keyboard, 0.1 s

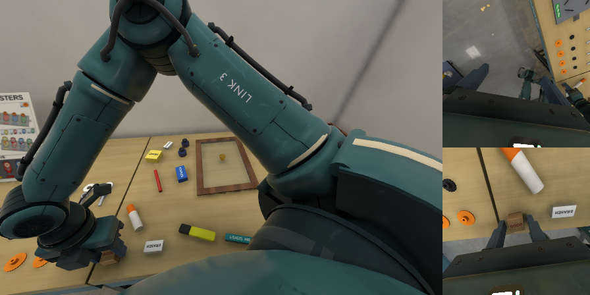R -261 409 108, 1 100 0, 98 -1 21, 44. L -595 149 -121, 0 100 0, 54 0 84, 110. Base. Head -45 39. Camera 435, 0 64 77, 100 0 0

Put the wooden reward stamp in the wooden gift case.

R> x21
